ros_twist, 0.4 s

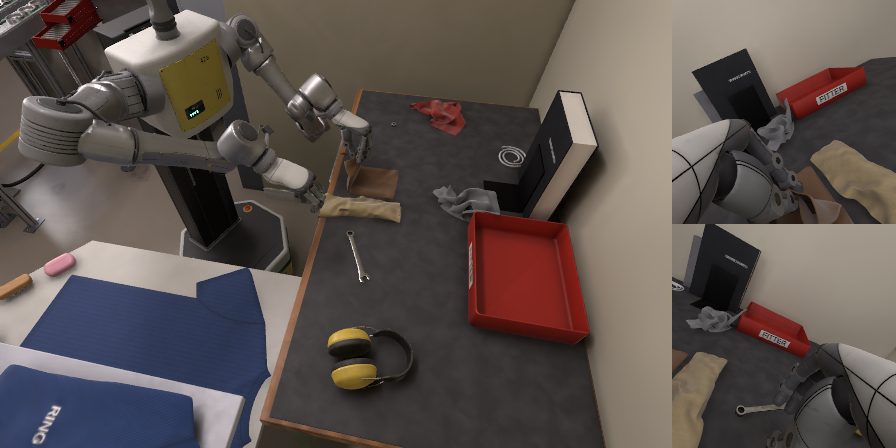R 641 -127 1073, 18 17 -97, 97 13 21, 26, tips 15 30 134, 25 72 135, 6 72 135, -11 72 131. L 633 127 1024, 27 -15 -95, -93 -31 -22, 0, tips 17 -43 135, 28 -52 135, 6 -55 137, -11 -52 132. Base. Camera 1083 -641 1820, -36 51 -78, 82 57 -1

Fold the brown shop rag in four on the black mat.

right_twist: {linear: {x: 0.000, y: 0.000, z: 0.000}, angular: {x: 0.00, y: 0.00, z: 0.00}}
right_gripper: {position: 0.026}
right_thumb: {thumb_x: 0.000, thumb_y: 0.000, thumb_z: 0.000}
right_index: {index_x: 0.000, index_y: 0.000, index_z: 0.000}
right_middle: {middle_x: 0.000, middle_y: 0.000, middle_z: 0.000}
right_ring: {ring_x: 0.000, ring_y: 0.000, ring_z: 0.000}
left_twist: {linear: {x: 0.072, y: 0.031, z: -0.015}, angular: {x: -0.14, y: 0.36, z: 0.00}}
left_gripper: {position: 0.000}
left_thumb: {thumb_x: 0.000, thumb_y: 0.000, thumb_z: 0.000}
left_index: {index_x: 0.000, index_y: 0.000, index_z: 0.000}
left_middle: {middle_x: 0.000, middle_y: 0.000, middle_z: 0.000}
left_ring: {ring_x: 0.000, ring_y: 0.000, ring_z: 0.000}
cmd_vel: {linear: {x: 0.000, y: 0.000}, angular: {z: 0.000}}
